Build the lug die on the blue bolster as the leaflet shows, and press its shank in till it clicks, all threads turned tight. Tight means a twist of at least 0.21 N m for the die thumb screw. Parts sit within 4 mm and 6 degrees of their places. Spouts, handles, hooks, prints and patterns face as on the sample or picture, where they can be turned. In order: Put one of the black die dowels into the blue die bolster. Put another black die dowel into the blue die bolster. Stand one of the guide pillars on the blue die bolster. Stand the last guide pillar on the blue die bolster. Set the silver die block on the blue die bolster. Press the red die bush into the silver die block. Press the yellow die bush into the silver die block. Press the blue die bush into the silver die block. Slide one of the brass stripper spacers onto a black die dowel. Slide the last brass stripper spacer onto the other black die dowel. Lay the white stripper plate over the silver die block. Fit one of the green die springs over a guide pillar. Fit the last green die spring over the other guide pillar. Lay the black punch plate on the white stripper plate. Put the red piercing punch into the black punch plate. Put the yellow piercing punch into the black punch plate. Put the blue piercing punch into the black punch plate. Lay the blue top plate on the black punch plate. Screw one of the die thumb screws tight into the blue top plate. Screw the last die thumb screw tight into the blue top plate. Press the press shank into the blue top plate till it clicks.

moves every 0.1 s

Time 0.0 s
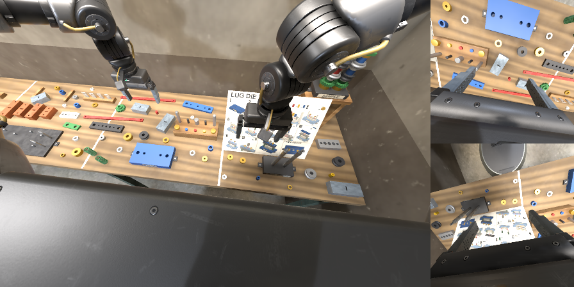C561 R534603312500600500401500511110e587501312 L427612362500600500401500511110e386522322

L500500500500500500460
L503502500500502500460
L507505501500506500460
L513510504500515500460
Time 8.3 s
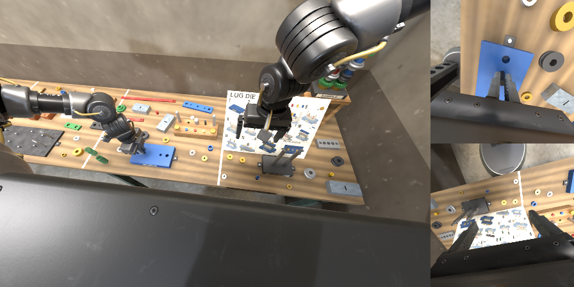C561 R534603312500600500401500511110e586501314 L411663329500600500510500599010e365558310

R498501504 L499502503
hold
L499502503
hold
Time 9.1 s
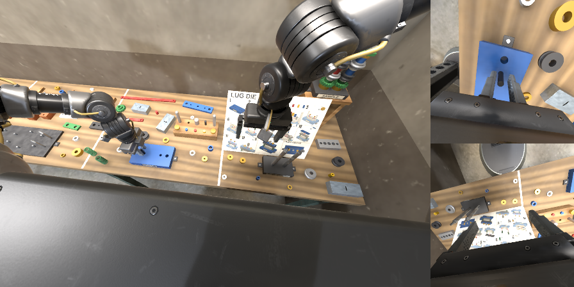C562 R534603312500600500401500511110e587501312 L411664328501600500510500599027e366557308

hold
hold
L500495499
L500489499
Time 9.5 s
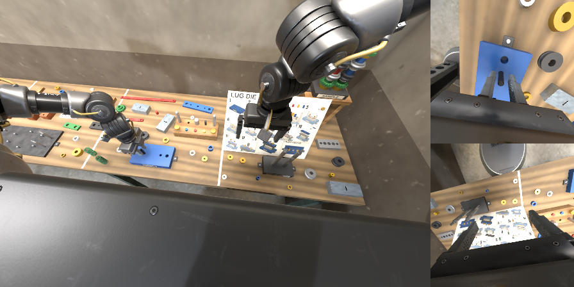C561 R534603312500600500401500511110e587501312 L411662328500600500510500599027e366557308

L503479502
L507471504
L522473511
L538482520500500501500e530489532
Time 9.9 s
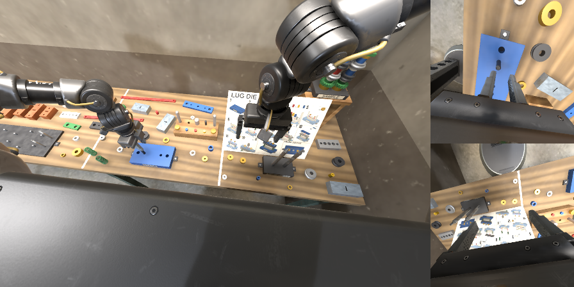C561 R534603312500600500401500511110e587501312 L418652331501600500510500599027e367552310

L548491526e542494540
L550497529e546499538
L551501528e547502534
L550502528e548503530
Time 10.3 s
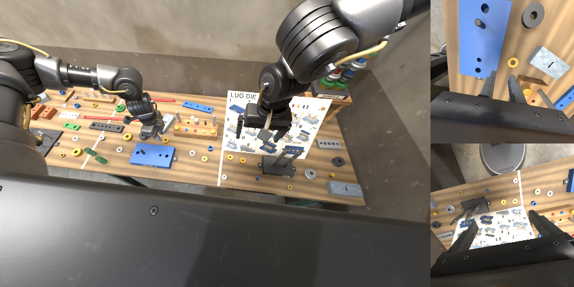C562 R534603312500600500401500511110e586501312 L437651343500600500510500599027e385551325

L549502527e548503526
L550501527e550503523
L550501527501501500500e551503520
L551501528
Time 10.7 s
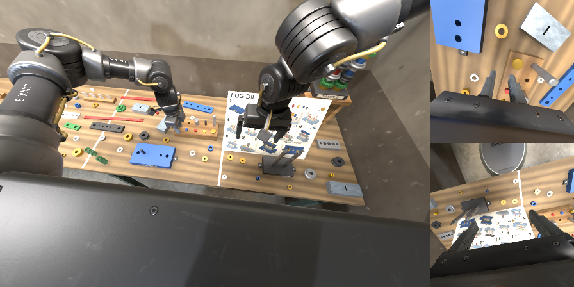C561 R534603312500600500401500511110e587501312 L458652354500600500511500599027e406553335

L550502528
L549502528
L548502527
L548504526
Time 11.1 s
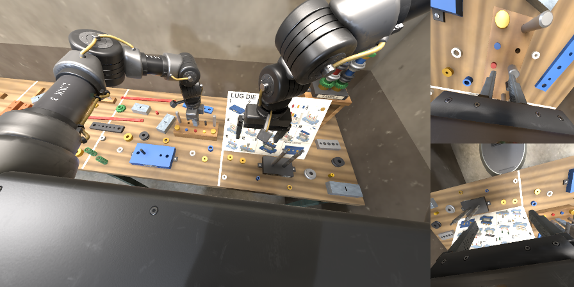C561 R534604312500600500401500511110e587501312 L478653366500600500511500599027e428555340

L537513520
L521524512
L507526506501500500500
L500521502
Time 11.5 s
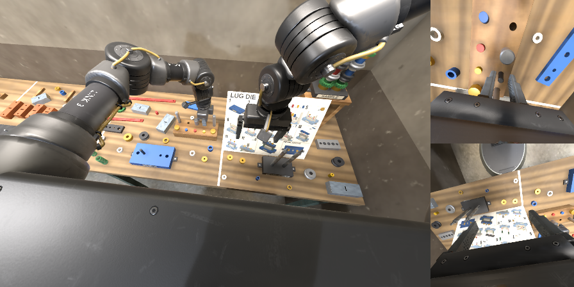C561 R534604312500600500401500511110e586501312 L486661371499600500511500599027e443562340

L499511501
hold
hold
L501499498
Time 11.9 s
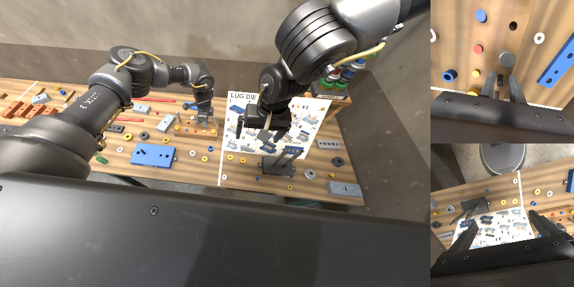C561 R534604312500600500401500511110e586501312 L486664371500600501511499599027e444564339

L501499498
L501499498
L501499498
hold
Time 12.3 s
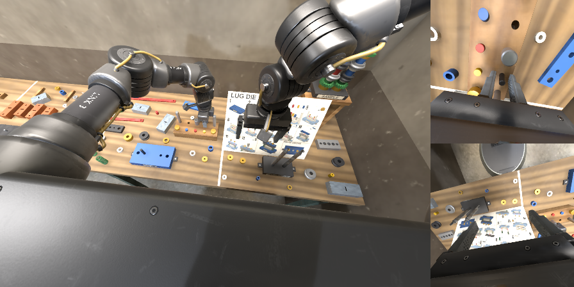C561 R534604312500600500401500511110e587502312 L487663370500600501511499599027e444564339

hold
hold
L499500500500500500472
hold
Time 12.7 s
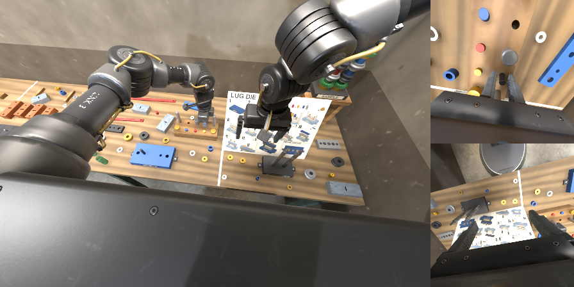C561 R534604312500600500401500511110e587502312 L487663370500600501511499599016e443564339

hold
hold
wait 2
L501497500
L501492499
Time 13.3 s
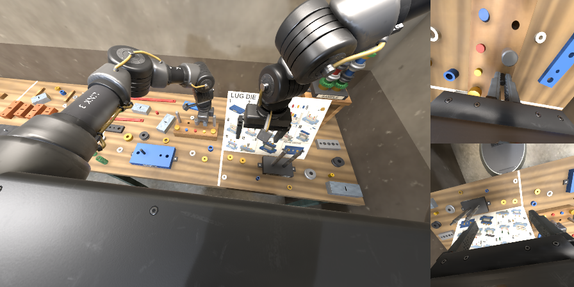C561 R534604312500600500401500511110e587502312 L487663370500600501511499599010e443564339

L500483499e497485503
L500473500
L497465498
L493458493
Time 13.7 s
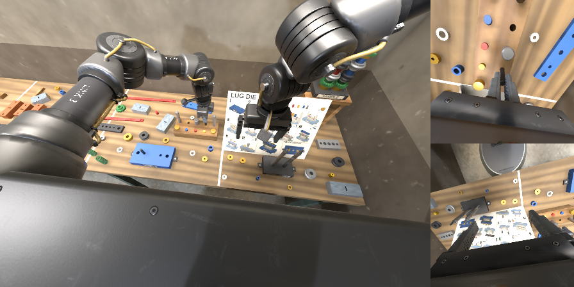C561 R534603312500600500401500511110e587501312 L487653370500600501511499599010e441556340

L483459486
L472467477
L463480470
Re501500500 L458490466e451490494
